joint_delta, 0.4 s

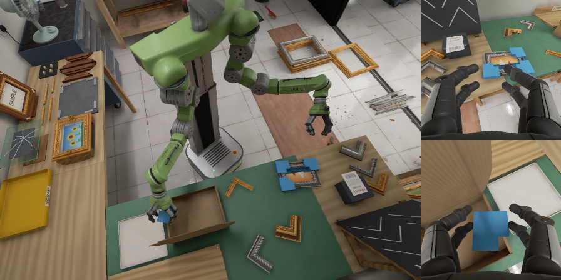R joints 55 -33 81 70 35 -99 117, 376 -587 159, 40 -43 -81, -77 -64 -4, 65, tips 18 -40 146, 18 41 147, -18 40 146, -18 -42 146. L joints 34 -13 65 57 92 -110 57, 579 283 173, 61 -59 -53, -70 -71 -1, 44, tips 18 30 147, 18 -30 147, -18 -30 147, -18 29 147. Torso joints 745. Base. Camera 647 -427 1162, -38 24 -89, 65 75 -8

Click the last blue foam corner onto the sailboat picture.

R500500500500500500500499t500500500i500500499m500499500r500501500 L500500500500500500500501t500500500i500500500m500500500r500500500 B503517514
